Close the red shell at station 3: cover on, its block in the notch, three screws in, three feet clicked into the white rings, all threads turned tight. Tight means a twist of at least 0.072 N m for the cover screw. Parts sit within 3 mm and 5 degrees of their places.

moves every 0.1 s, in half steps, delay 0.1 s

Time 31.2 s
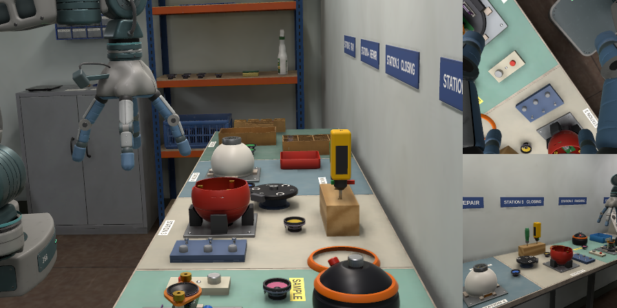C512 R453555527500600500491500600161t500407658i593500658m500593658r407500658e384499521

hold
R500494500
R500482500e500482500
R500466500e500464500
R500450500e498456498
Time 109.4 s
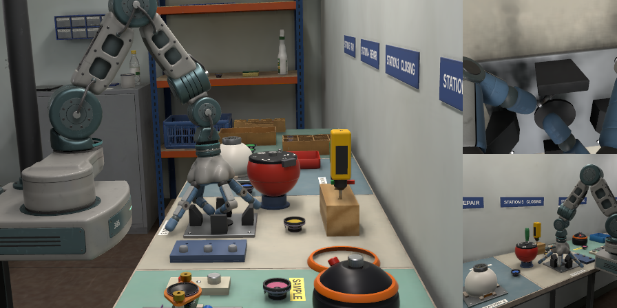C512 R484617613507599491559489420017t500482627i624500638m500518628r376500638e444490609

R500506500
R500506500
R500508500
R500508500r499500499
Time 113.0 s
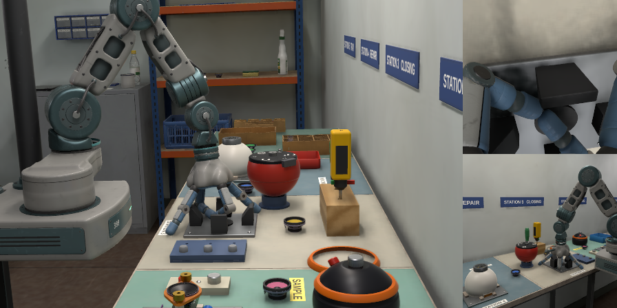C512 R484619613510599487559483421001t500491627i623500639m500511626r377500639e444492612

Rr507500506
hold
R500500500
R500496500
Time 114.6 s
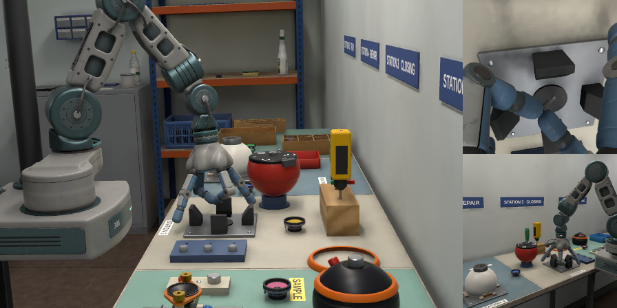C512 R484609613510599487559483421001t500491627i606500652m500511626r394500652e437487609

Ri498500501
hold
R500498500
R500486500i497500501
R498474500
R495460495
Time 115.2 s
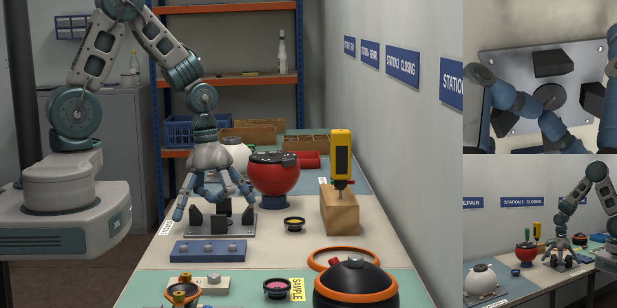C512 R484608613510599487559484421001t500491627i604500653m500511626r394500652e436486609

R491450491500498500500
R489452489500488502500
R489460491500474502500
R493468493499462504500
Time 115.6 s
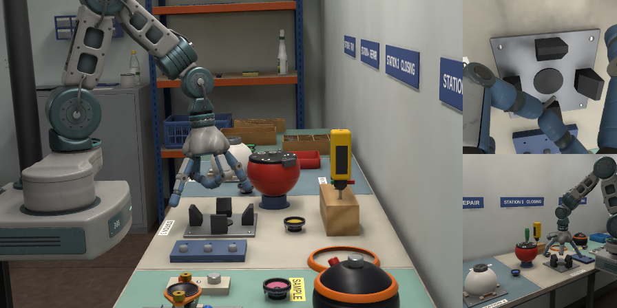C512 R482597611510599488564484425001t500491627i602500653m500511626r394500652e425482604

R495474495499454506500
R494476497499450506500
R494476501499448504500
R494478503499448504500
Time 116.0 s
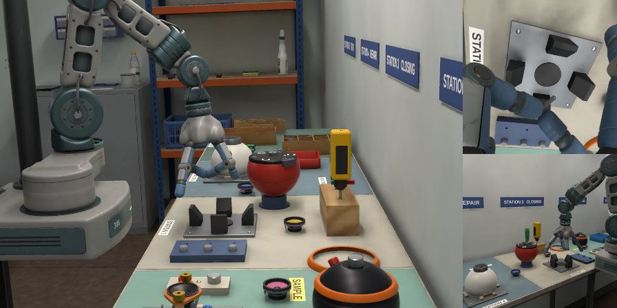C512 R481591611511599491586486452001t500491627i602500653m500511626r394500652e420480601

R495478507499448506500
R497478510499448506500
R496480512499448506500
R496480516499450506500
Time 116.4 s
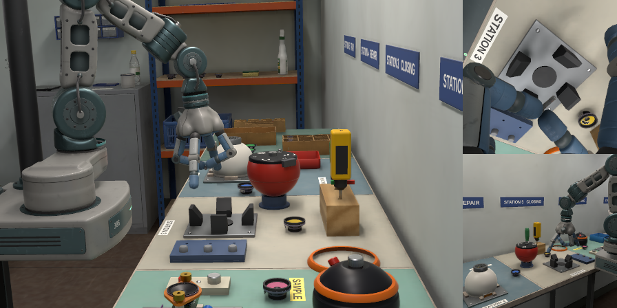C512 R479586613510599495599490489001t500491627i602500653m500511626r394500652e416480599

R498482516499450504500
R498484516499448504500
R498484518499448506500e497500506
R499486520499448506500
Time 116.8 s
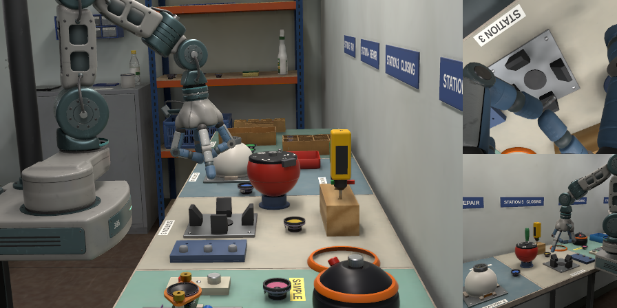C512 R479582616508600498596493528001t500491627i602500653m500511626r394500652e415480599

R497488522499450504500
R501490522499450504500
R501490524499448506500
R501492524499448506500
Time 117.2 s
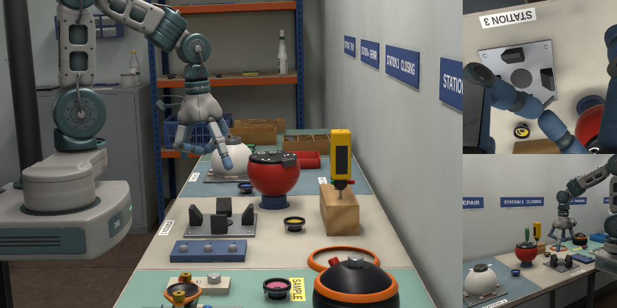C512 R479580621505600500578497563001t500491627i602500653m500511626r394500652e417480600

R501492522499450504500
R501492522499450504500
R499494522499454504500
R502496512501472504500
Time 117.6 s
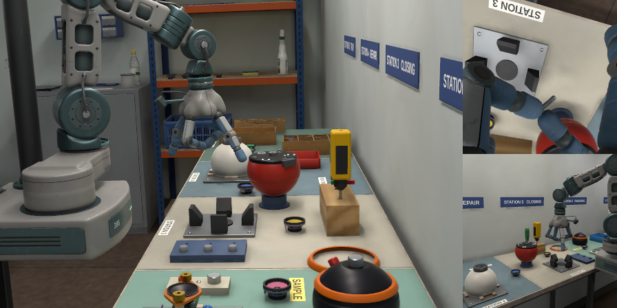C512 R478578626501600500552499585001t500491627i602500653m500511626r394500652e419480600

hold
R500500500500500500500
hold
hold
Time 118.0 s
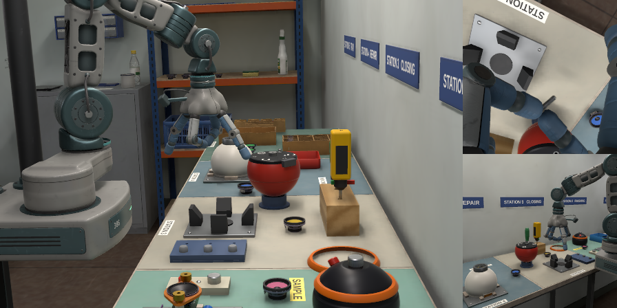C512 R479578627500600500541500591001t500491627i602500653m500511626r394500652e421480600

R509496507498494486500
R518494516495488473500
R521490523494486467500
R525490523495486465500
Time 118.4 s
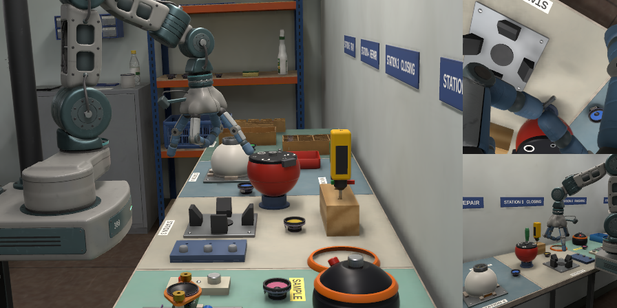C512 R482577630512599498536497593001t500491627i602500653m500511626r394500652e416480601

R525492523495486465500
R525492525495484465500
R525492525495484465500
R525492523495486465500
